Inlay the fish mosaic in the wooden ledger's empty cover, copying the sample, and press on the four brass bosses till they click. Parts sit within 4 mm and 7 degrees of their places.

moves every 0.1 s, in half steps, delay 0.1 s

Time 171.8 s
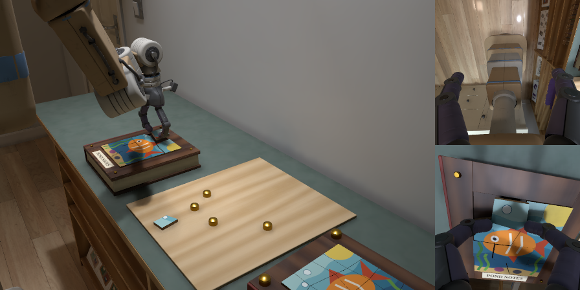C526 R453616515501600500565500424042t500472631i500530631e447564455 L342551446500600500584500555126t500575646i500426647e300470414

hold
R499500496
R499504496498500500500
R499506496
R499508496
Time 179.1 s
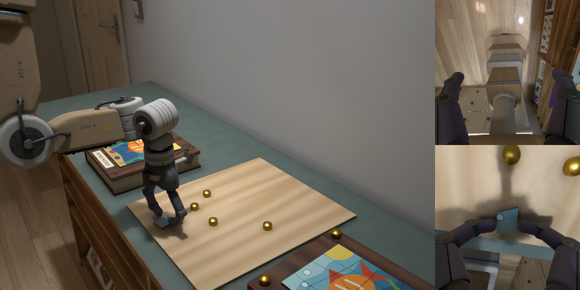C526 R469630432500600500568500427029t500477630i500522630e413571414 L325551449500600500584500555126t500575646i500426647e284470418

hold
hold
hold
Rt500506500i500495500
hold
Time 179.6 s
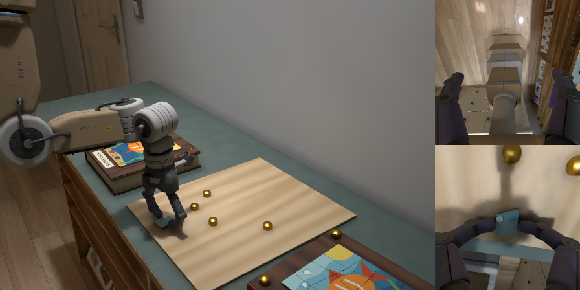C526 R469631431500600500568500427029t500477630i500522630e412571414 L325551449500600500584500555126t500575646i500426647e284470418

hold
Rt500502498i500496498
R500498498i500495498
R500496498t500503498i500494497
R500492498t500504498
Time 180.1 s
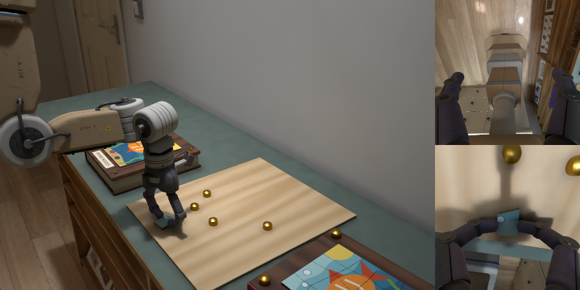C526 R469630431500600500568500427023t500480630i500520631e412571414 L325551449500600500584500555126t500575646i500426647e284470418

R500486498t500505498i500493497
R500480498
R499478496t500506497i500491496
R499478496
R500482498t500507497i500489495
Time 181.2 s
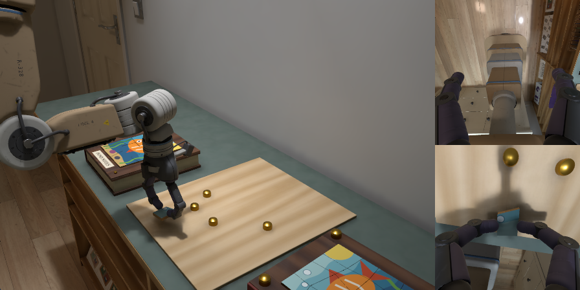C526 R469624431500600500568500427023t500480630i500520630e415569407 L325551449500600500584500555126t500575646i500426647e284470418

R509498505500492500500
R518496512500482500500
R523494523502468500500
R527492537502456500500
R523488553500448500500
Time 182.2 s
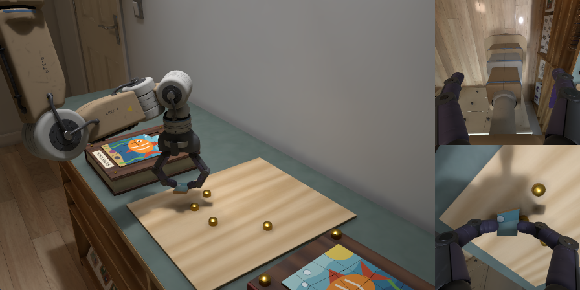C526 R477620453500600499599500488023t500480630i500520630e427570416 L325551449500600500584500555126t500575646i500426647e283470418

R501480572502438500500
R497484571502440500500
R493488571502440500500
R489490572502440500500
R483492573502438500500
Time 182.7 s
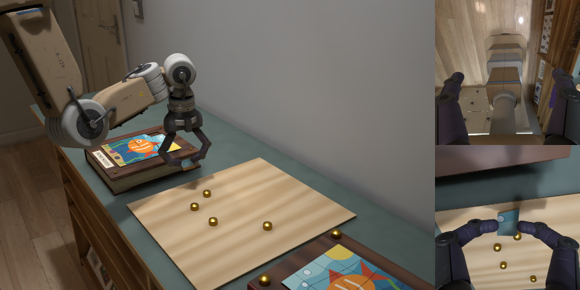C526 R477617475500600500586500551023t500480630i500520630e433570431 L325551449500600500584500555126t500575646i500426647e283470418

R479496571502438500500
R477498570502438500500
R472496568502438500500
R468494565500440500500
R464496565500438502500
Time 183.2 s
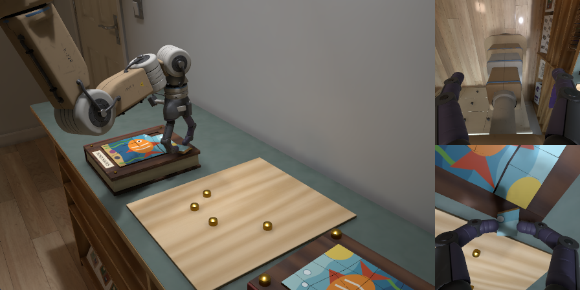C526 R472616494500600500548500588023t500480630i500520630e432569441 L325551450500600500584500555126t500575646i500426647e283470418

R462496563502438502500
R459496560502440500500
R455496560502438500500
R455496556502440502500
R456496548502446500500
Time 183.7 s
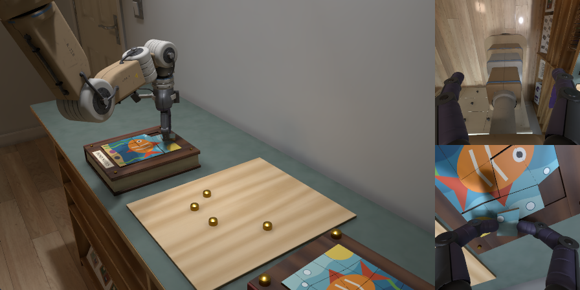C526 R459616514500600499483501599023t500480630i500520630e428566455 L325551449500600500584500555126t500575646i500426647e283470418

R459496540502452500500
R468496530502462502500
R477494521502474502500
R483496510500484500500
R490496503500490500500
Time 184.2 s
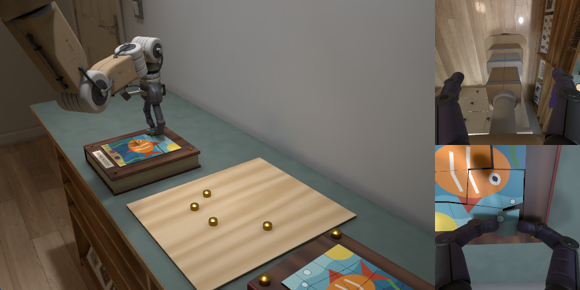C526 R451616523500600500450500587023t500480630i500520630e426564460 L325551450500600500584500555126t500575646i500426647e283470418

hold
hold
hold
hold
R500502498499500504500
R500506500497500506500
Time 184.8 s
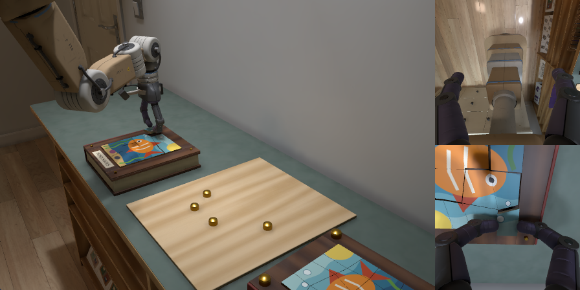C526 R450616524499600500446500584023t500480630i500520630e426564461 L325551449500600500584500555126t500575646i500426647e283470418

R500506500499500504500
R500506498
R499506496
R499504496
hold
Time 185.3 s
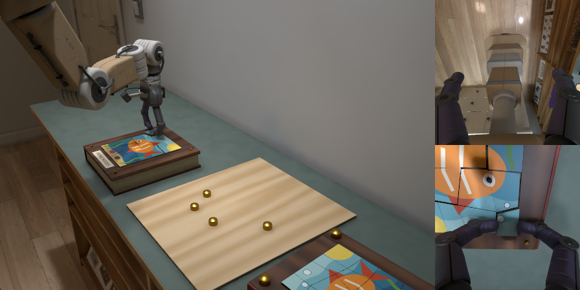C526 R450619524497600498446500584023t500480630i500520630e426563462 L325551449500600500584500555126t500575646i500426647e283470418

hold
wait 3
R499498496t500505498i500492497
Rt500501500i500499500
Rt500498500i500502500
hold
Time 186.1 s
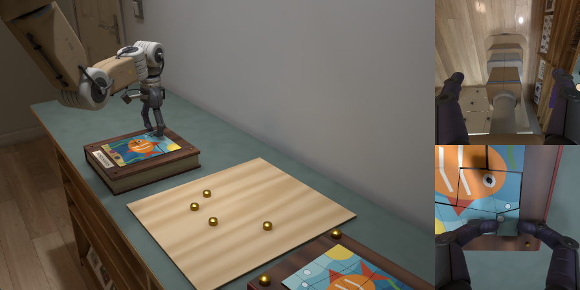C526 R450620524497600498446500584023t500480631i500520631e426563462 L325551449500600500584500555126t500575646i500426647e283470418

hold
hold
R498494498
R498488498
R503484490500504500500
R509482477500512500500
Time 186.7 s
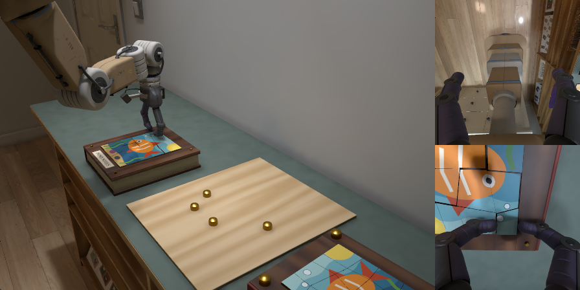C526 R450619524497600498446500584027t500478630i500522631e426563462 L325551450500600500584500555126t500575646i500426647e283470418

R517482460500520500500i500499500
R526484438500528500500
R536488419498538498500
R544494406498544498500
R547498397498548498500
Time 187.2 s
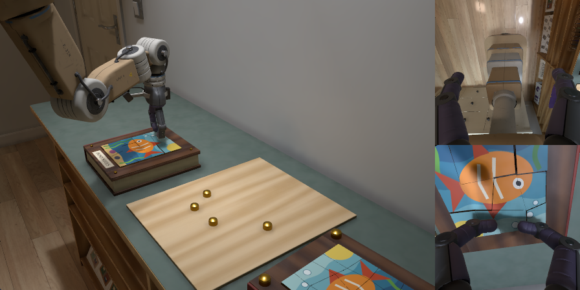C526 R457615508497600499471500596026t500478630i500521631e426568448 L325551449500600500584500555126t500575646i500426647e283470418

R547498395498548498500e512512434
R549498393498550498500
R549498393498550498500
R547500395498548498500
R549504393498548498500
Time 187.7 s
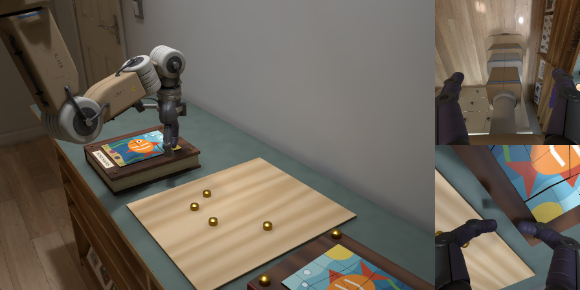C526 R469615483498600500513500599026t500478630i500521631e427571434 L325551449500600500584500555126t500575646i500426647e283470418

R547510397498548498500
R548520399498550498500
R546528401498548498500
R545532397498548498500
R542530404498546498500
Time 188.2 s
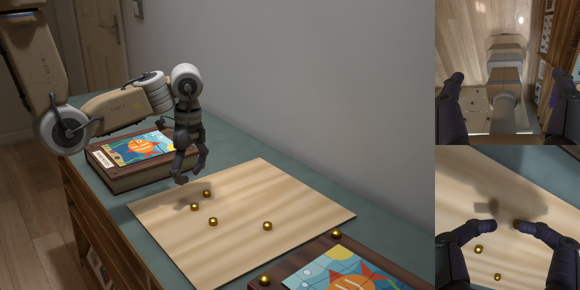C526 R484621452498600500560501580026t500478630i500521631e425571425 L325551449500600500584500555126t500575646i500426647e283470418

R539526412498542498500
R533516427498534498500
R527508444500526498500
R517502463500518498500
R509500479498510498500
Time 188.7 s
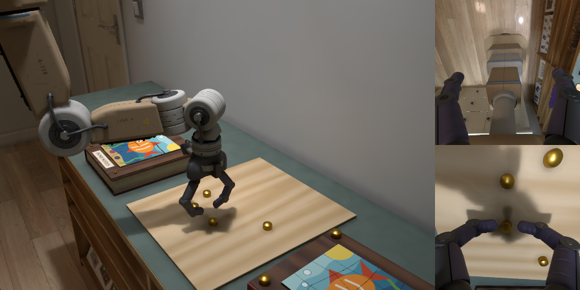C526 R492626433499600501582501557026t500478630i500521631e428571426 L325551449500600500584500555126t500575646i500426647e283470418

R504498487
R501498494
hold
hold
hold
R500512498
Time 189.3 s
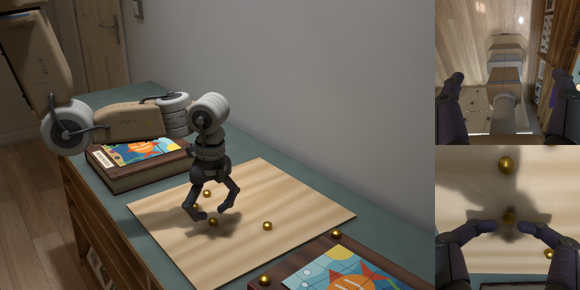C526 R494626431500600500584500554026t500478630i500521631e429570425 L325551449500600500584500555126t500575646i500426647e283470418

R500524498502502500500
R500520500
R500512500500500498500
R500506498
R499502496
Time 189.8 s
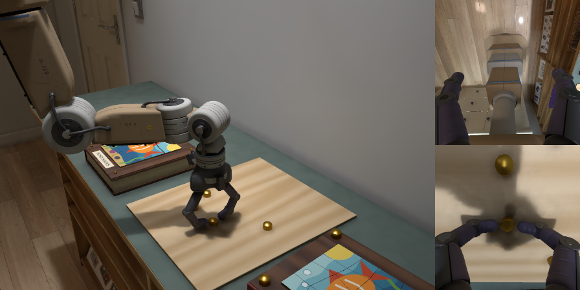C526 R494631431500600500585500553026t500478630i500521631e428571428 L325551449500600500584500555126t500575646i500426647e283470418

hold
R500498498
Rt500505500i500495500
R500498498
Ri500495500
Rt500503500i500496500
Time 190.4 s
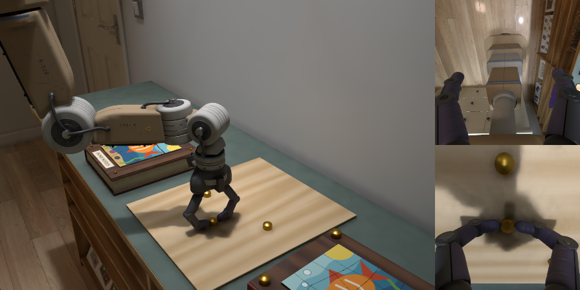C526 R494632431500600500585500553019t500482630i500518631e428571429 L325551449500600500584500555126t500575646i500426647e283470418

Rt500499499i500498499
Rt500501498i500496497
Rt500502497i500494496
Rt500503498i500495497
Rt500504499i500494499
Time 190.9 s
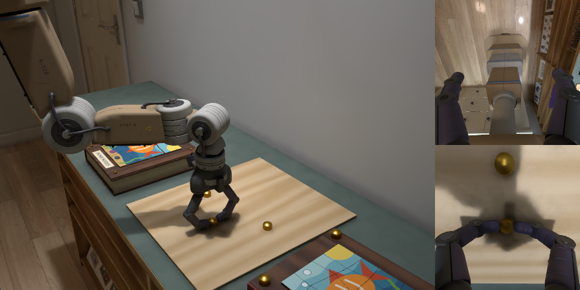C526 R494632431500600500585500553016t500482629i500515629e428571429 L325551449500600500584500555126t500575646i500426647e283470418

R500494498i500495499
R500492498
R500486498t500504498i500494497
R500480498
R499478496
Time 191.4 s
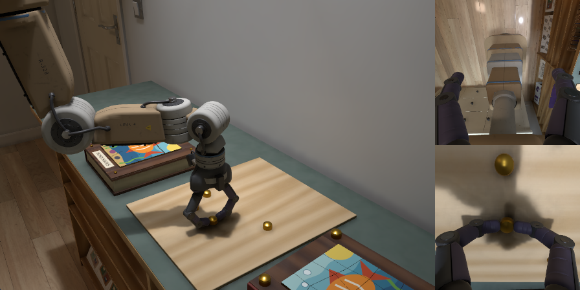C526 R494630431500600500585500553015t500483630i500515630e428571427 L325551449500600500584500555126t500575646i500426647e283470418

R498478496
R498482496
R500488498
R502492498
hold
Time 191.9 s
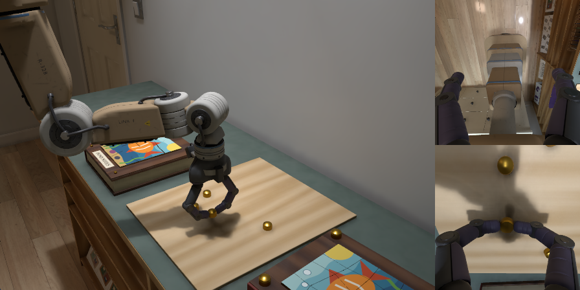C526 R494626431500600500585500553015t500483630i500515630e429570425 L325551449500600500584500555126t500575646i500426647e283470418

hold
hold
R493496509
R489496524
R483492540
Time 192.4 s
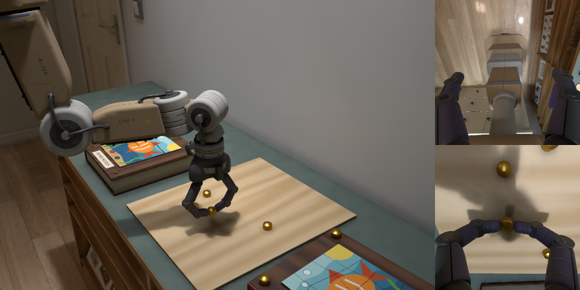C526 R493626432500600500585500553015t500483630i500515630e428571425 L325551449500600500584500555126t500575646i500426647e283470418

R477488555
R472482568
R469476575
R468472579
R470470579502500502500
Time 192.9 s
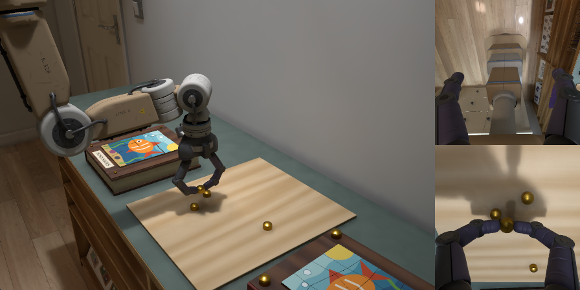C526 R486622450501600499585500553015t500483630i500515630e427571424 L325551449500600500584500555126t500575646i500426647e283470418

R468470581
R468474581e526496517
R470480580
R468484583
R467488585
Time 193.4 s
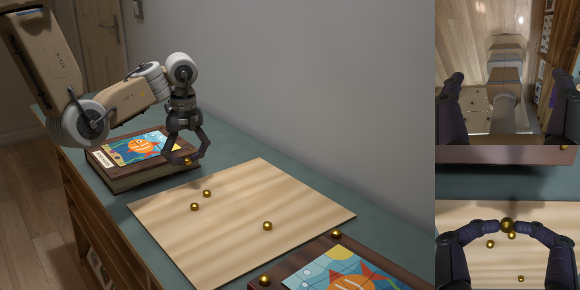C526 R478616473500600499585500553015t500483630i500515630e433570427 L325551449500600500584500555126t500575646i500426647e283470418

R466494583
R466496583
R468496583
R468496581
R466494581
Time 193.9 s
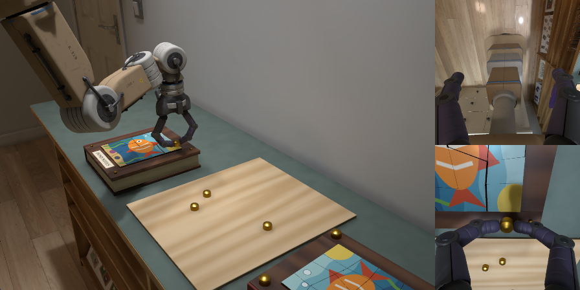C526 R469616497500600499585500553015t500483630i500515630e435568441 L325551450500600500584500555126t500575646i500426647e283470418

R466494583
R466496583
R466496583
R468494581
R471494572
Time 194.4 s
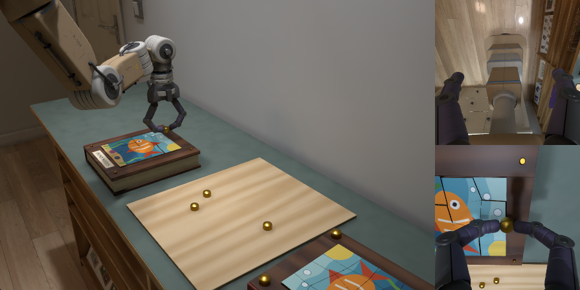C526 R460616521500600499585501553015t500483630i500515630e433563460 L325551450500600500584500555126t500575646i500426647e283470418

R472494564
R478494549
R484494534
R490496519
R495496509
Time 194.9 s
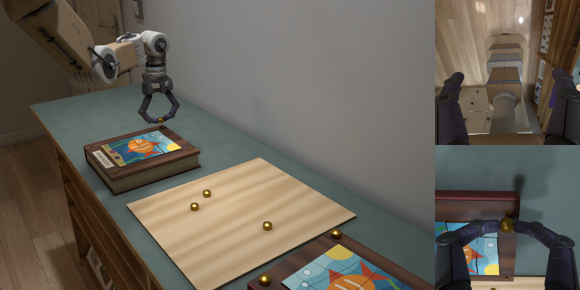C526 R454615536500600499585500553015t500483630i500515630e429555474 L325551450500600500584500555126t500575646i500426647e283470418

R498496502
hold
hold
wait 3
R499494494
hold
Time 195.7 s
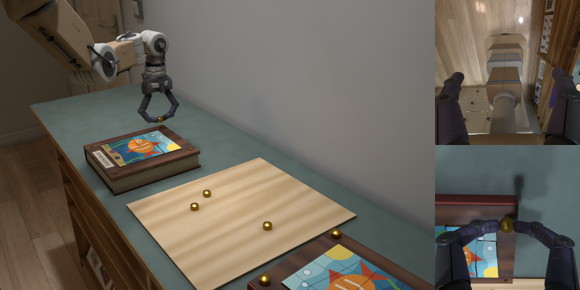C526 R454615537500600500585500553015t500483630i500515630e428554475 L325551450500600500584500555126t500575646i500426647e283470418

hold
hold
R499508496
R499516496
R498514498
R498508496
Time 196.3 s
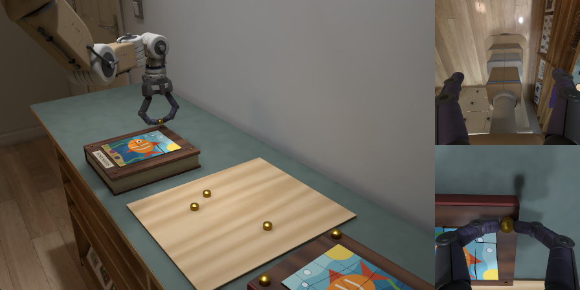C526 R454617537500600500585500553015t500483630i500515630e428554475 L325551450500600500584500555126t500575646i500426647e283470418

R499504496
R499502496
R499500496
R499500496
R499500496
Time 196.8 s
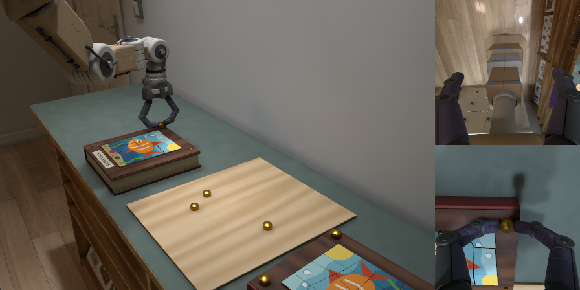C526 R454620537500600500585500553015t500483630i500515630e427554476 L325551449500600500584500555126t500575646i500426647e283470418

hold
R498498496
hold
hold
R499496496t500503499i500495498
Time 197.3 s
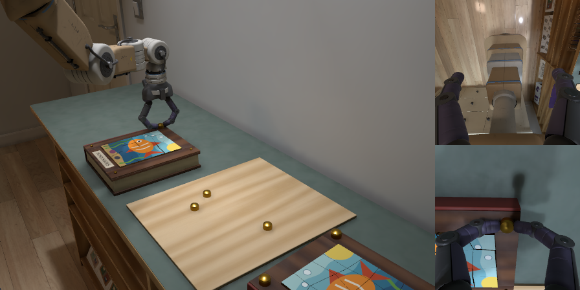C526 R454621537500600500585500553015t500483629i500515630e427554476 L325551449500600500584500555126t500575646i500426647e283470418

Rt500501500i500498500
Rt500499500i500501500
Rt500497500i500503500
Rt500497500
Ri500502500
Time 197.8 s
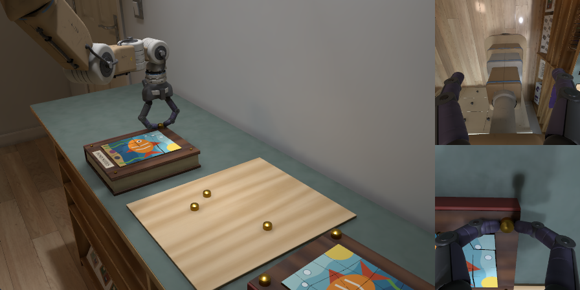C526 R454621537500600500585500553019t500481630i500517630e427554476 L325551449500600500584500555126t500575646i500426647e283470418

Ri500502500
Ri500502500
hold
R499488496
R499480496
R499474496
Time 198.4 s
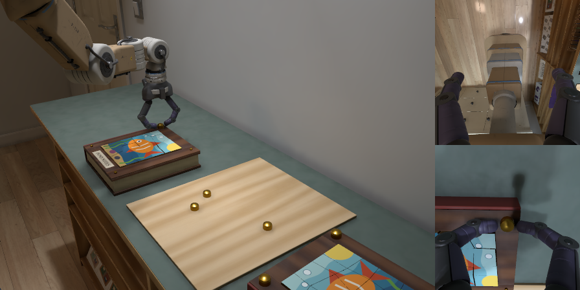C526 R454620537500600500585500553024t500479630i500520630e427554476 L325551450500600500584500555126t500575646i500426647e283470418

R499474496
R499482496
hold
hold
Rt500506500i500495500
hold
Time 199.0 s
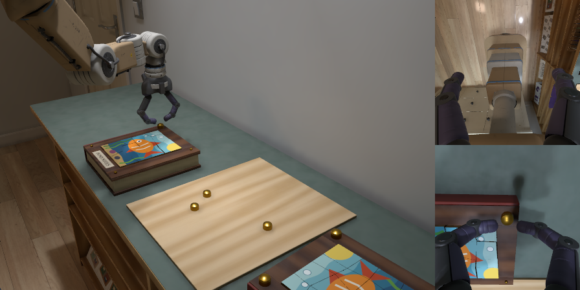C526 R454616537500600500585500553022t500481630i500519630e428554475 L325551450500600500584500555126t500575646i500426647e283470418

Ri500495500
Rt500503500i500495500
Ri500495500
Rt500503500i500495500
Rt500503500i500495500
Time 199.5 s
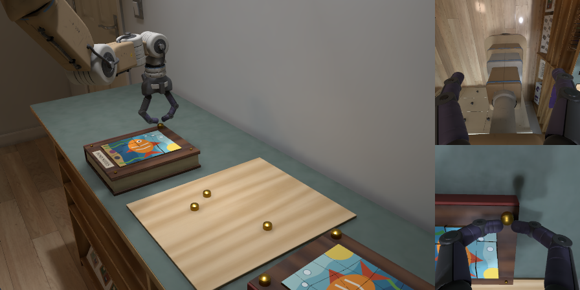C526 R454616537500600500585500553009t500486630i500512631e428554475 L325551450500600500584500555126t500575646i500426647e283470418

Rt500504500i500495500
Rt500504500i500495500
Rt500504500i500496500
Rt500504500
R499500496t500499500i500499500
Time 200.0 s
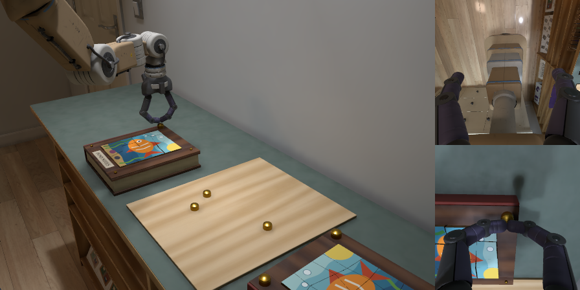C526 R454616537500600500585500553000t500492630i500506631e428554475 L325551450500600500584500555126t500575646i500426647e283470418

R499506496t500501499i500496498
R499506496t500502498i500495497
R499506496t500507495i500488492
R498508496t500512492i500481487
R498510496t500514491i500478484
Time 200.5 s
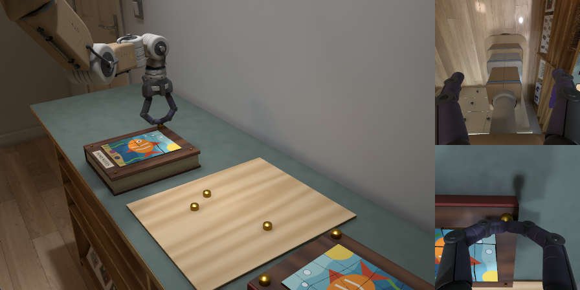C526 R454618537500600500585500553000t500493628i500505629e427554476 L325551449500600500584500555126t500575646i500426647e283470418

R497512494
R499512494i500479486
R497512494
R497510494
R497502494
R497494494
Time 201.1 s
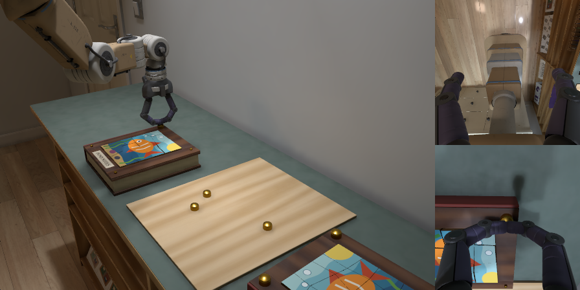C526 R454618537500600501585500553000t500493628i500504628e427553476 L325551449500600500584500555126t500575646i500426647e284470418

R497486494
R497478494
R497482494i500479484
hold
hold
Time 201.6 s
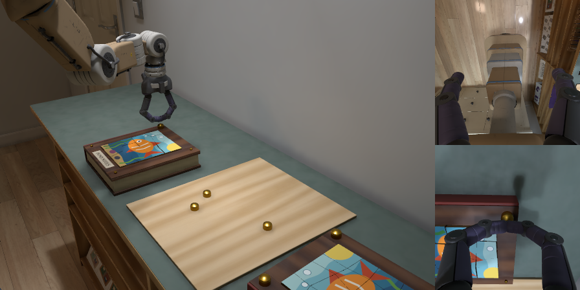C526 R454615537500600500585500553000t500493629i500503629e428554475 L325551450500600500584500555126t500575646i500426647e283470418

hold
hold
R506494481t500512491i500480485
R510492464t500506494i500489490
R517494445t500493500i500506498
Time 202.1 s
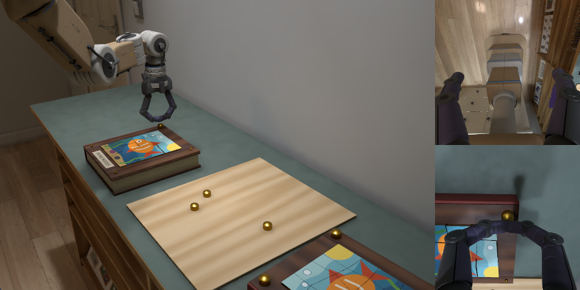C526 R454615535500600500585500553000t500493629i500503629e428555474 L325551450500600500584500555126t500575646i500426647e283470418

R523496426t500484502i500519501
R529498410t500484503i500520503
R532498401498500500500i500514503
R533496397t500497500
R533496395
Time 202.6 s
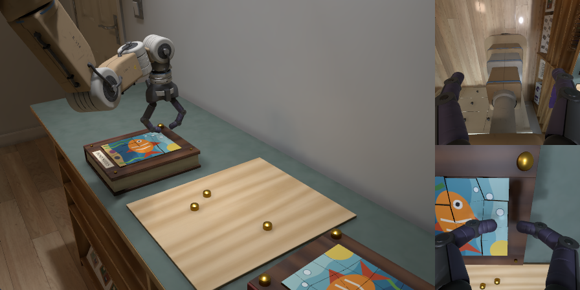C526 R462615512500600501585500553029t500476631i500522631e434566451 L325551449500600500584500555126t500575646i500426647e283470418

R533498397t500501499
R533498397i500499500
R533498395t500501500
R533500397e500504436
R531504399t500501500i500499500
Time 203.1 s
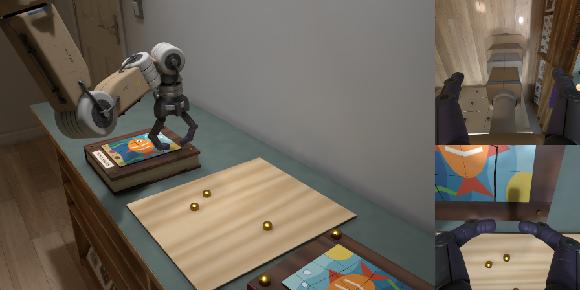C526 R470615487500600501585500553028t500477630i500522631e434569434 L325551449500600500584500555126t500575646i500426647e283470418

R533512399t500501500
R530524403
R528536408498498498500
R527538416
R525532424
